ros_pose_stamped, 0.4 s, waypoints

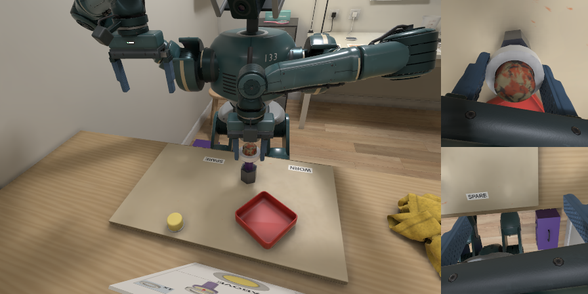R 343 -236 293, 0 0 -100, 0 -100 0, 110. L 359 16 108, 0 0 -100, -5 100 0, 58. Base. Camera 836 33 509, -77 -15 -61, -16 99 -5
right_pose: {position: {x: 0.3434, y: -0.2357, z: 0.2933}, orientation: {x: -1.000, y: 0.000, z: 0.000, w: 0.000}}
right_gripper: {position: 0.1100}
left_pose: {position: {x: 0.3589, y: 0.0164, z: 0.1081}, orientation: {x: 0.025, y: -1.000, z: -0.002, w: 0.002}}
left_gripper: {position: 0.0576}
base: {forward: 0.0000, left: 0.0000, turn_left: 0.000}

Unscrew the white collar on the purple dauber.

right_pose: {position: {x: 0.3435, y: -0.2358, z: 0.2933}, orientation: {x: -1.000, y: 0.000, z: 0.000, w: 0.000}}
left_pose: {position: {x: 0.3590, y: 0.0155, z: 0.1082}, orientation: {x: 0.456, y: -0.890, z: -0.001, w: 0.003}}
left_gripper: {position: 0.0478}
base: {forward: -0.0002, left: 0.0000, turn_left: 0.000}
